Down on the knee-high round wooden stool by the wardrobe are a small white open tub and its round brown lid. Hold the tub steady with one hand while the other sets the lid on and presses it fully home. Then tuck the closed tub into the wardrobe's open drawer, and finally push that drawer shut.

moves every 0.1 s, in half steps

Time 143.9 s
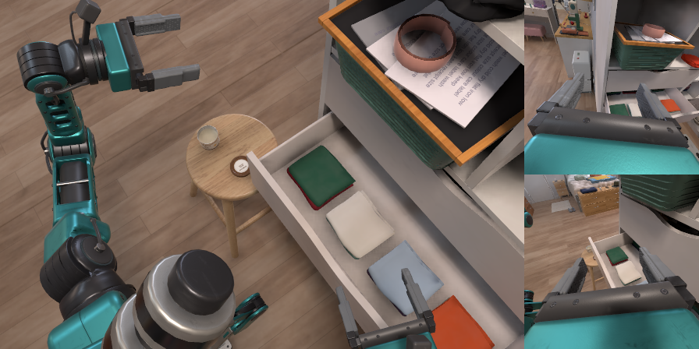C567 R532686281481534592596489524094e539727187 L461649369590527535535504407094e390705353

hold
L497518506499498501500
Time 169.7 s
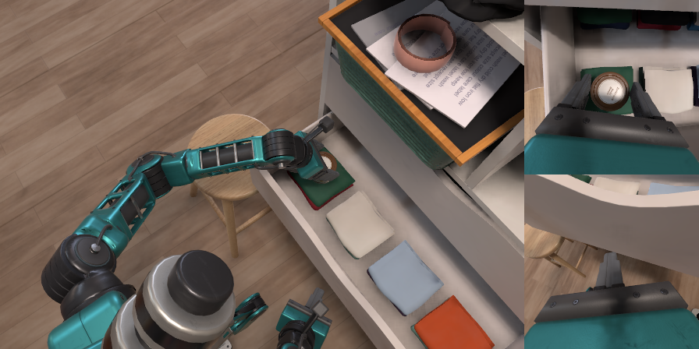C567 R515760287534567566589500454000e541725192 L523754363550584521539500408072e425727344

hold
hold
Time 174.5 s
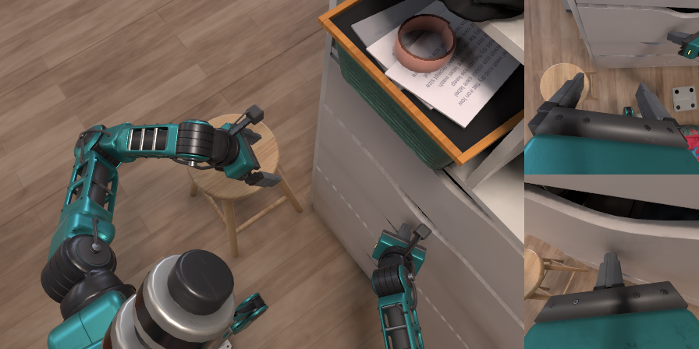C567 R566760323534567566589500455000e547710214 L488716348549584521539500408094e402710354

hold
R504500501
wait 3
R507500504
R508500506
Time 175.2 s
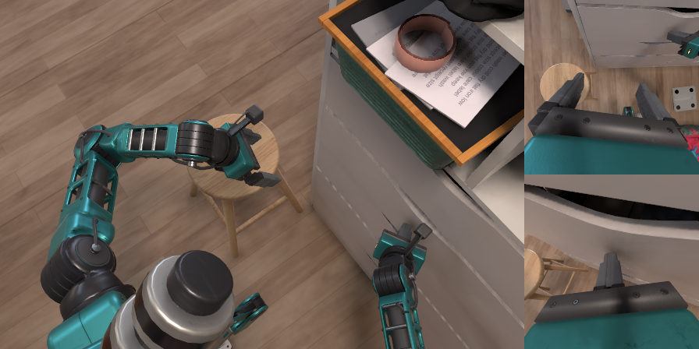C567 R566760323534567566589500455000e547709214 L488716348549584521539500408094e402710354

R510500507
R513500507
R500502500500500500500
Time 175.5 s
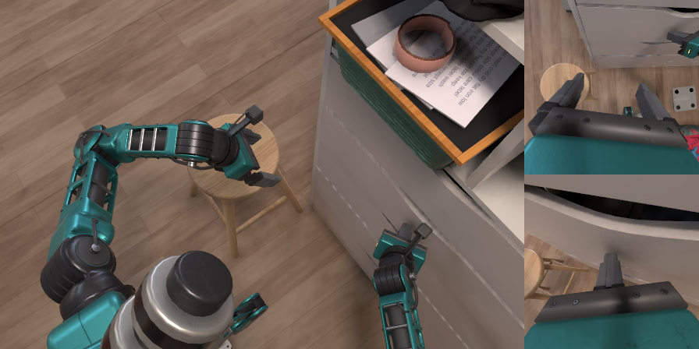C567 R566760323533567566589500455000e547709215 L488716348549584521539500408094e402710354

R501500501
R501500501
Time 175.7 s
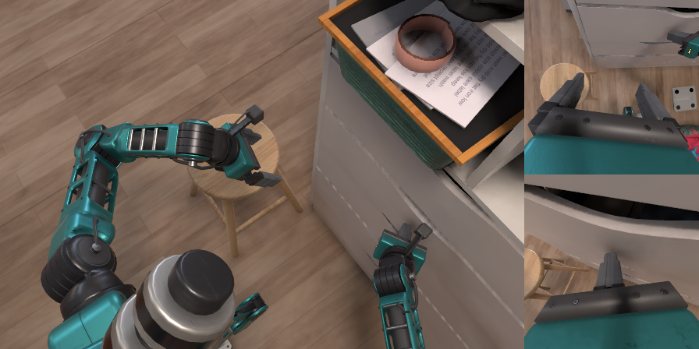C567 R566760323533568566589500455000e547709214 L488716348549584521539500408094e402711354

hold
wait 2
R480494488501500499500
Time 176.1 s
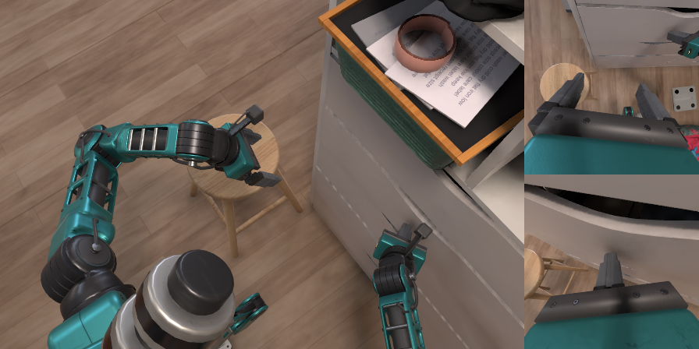C567 R566760323533568566589500455000e547709214 L488716348549584521539500408094e402710354

R459488472501500499540
R445486461500500500540
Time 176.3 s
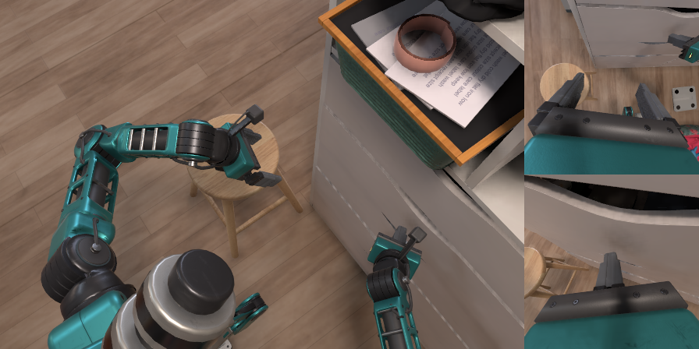C567 R562759320534567566589500455000e547710211 L488716348549584521539500408094e402710354

R440484458500500500540
R437482458500500500540
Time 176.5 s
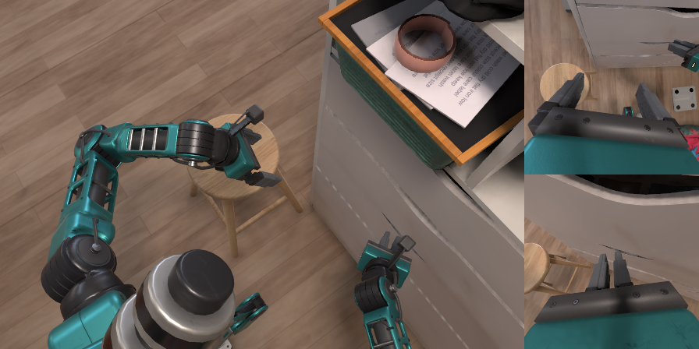C567 R555757315534567566589500455018e548711207 L488716348549584521539500408094e402711354

R438482459500500500540
R440482458500500500540
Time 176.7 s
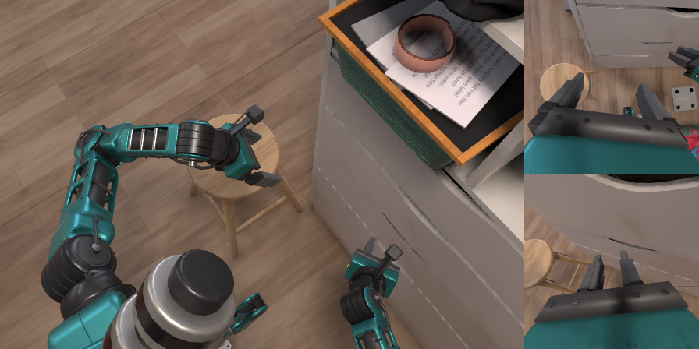C567 R549755311534567566589500455036e548711203 L488716348549584521539500408094e402711354

R440480458499500501540
R444482462499500501540
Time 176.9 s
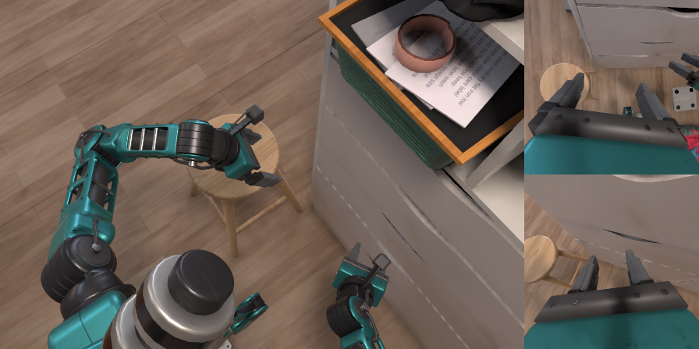C567 R542752306534567566589500455054e549712200 L488716348549584521539500408094e402711354

R452486468500500500540
R472494483
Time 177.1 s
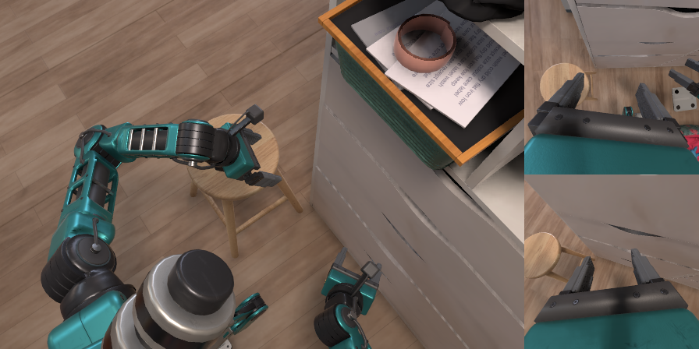C567 R537751302534567566589500454072e548712199 L488716348549584521539500408094e402711354

R492498494
hold
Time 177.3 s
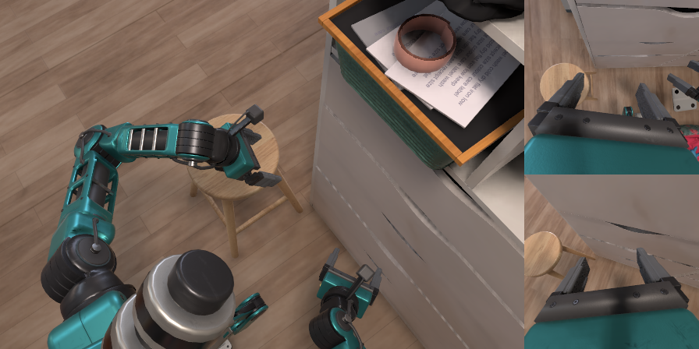C567 R535750301534567566589500454090e548712198 L488716348549584521539500408094e402710354

hold
hold
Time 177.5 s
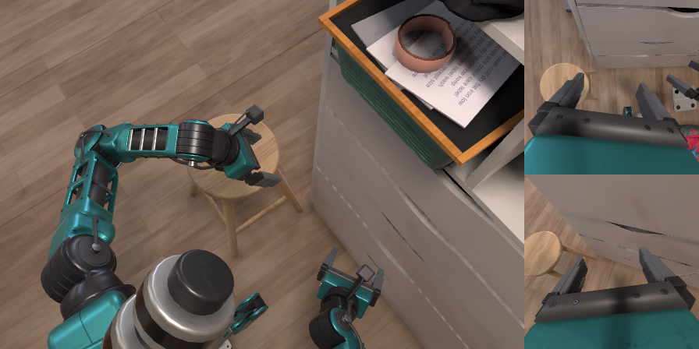C567 R536750301534567566589500454094e548712198 L488716348549584521539500408094e402710354

hold
hold
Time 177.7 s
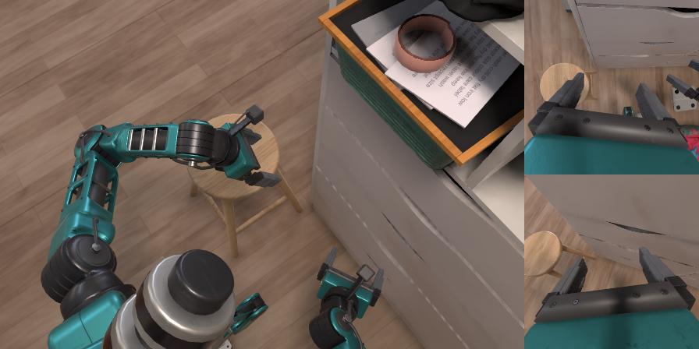C567 R536750301534567566589500454094e548712198 L488716348549584521539500408094e402710354

hold
hold
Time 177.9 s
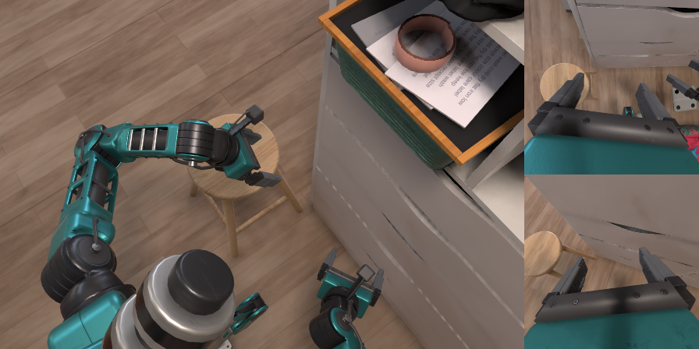C567 R536750301534567566589500454094e548712198 L488716348549584521539500408094e402710354

hold
hold
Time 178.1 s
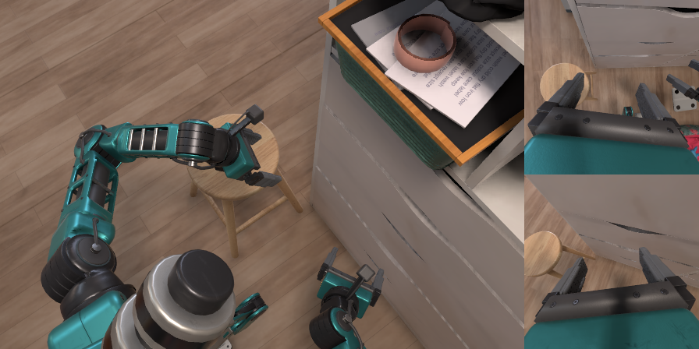C567 R536750301534567566589500454094e548712198 L488716348549584521539500408094e402710354

hold
hold
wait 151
done
